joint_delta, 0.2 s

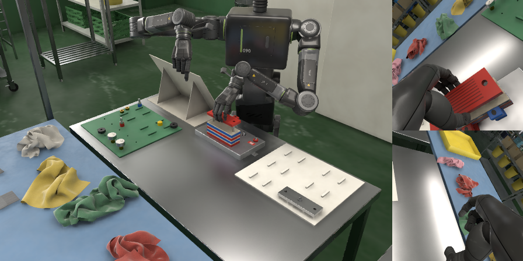R joints 98 68 -74 128 78 -83 51, 398 -240 382, 0 0 -100, 98 17 0, 41, tips 15 8 118, 15 85 119, 7 44 74, -10 40 66, -22 39 59. L joints 42 6 -78 121 14 -97 54, 279 -114 147, 2 1 -100, -81 58 -1, 49, tips 15 -15 124, 21 -79 126, 4 -79 126, -12 -80 122, -28 -73 109. Torso joints 382. Base. Camera 1723 125 968, -83 -21 -52, -23 97 -2

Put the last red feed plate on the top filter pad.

R500500500500500500500499t500500500i500500500m500500500r500500500l501500500 L498502498499497504500485t504456485i500526494m500516496r500508499l500500500 B500500500
